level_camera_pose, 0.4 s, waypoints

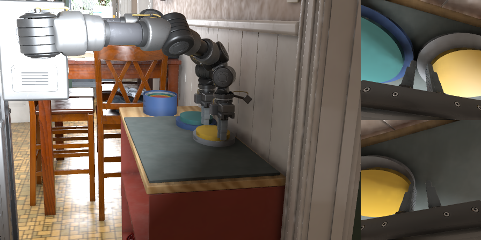R 155 396 1423, 0 100 -1, 21 -1 -98, 22. L 108 397 1629, 0 100 1, 23 1 -97, 22. Base. Camera 451, 1 23 97, 100 -2 0
R539599606500600499521499402022 L527599657500600501523501403022 B500500500

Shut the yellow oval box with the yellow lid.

R537594607500600500520500402023 L527594657501600500520500402023
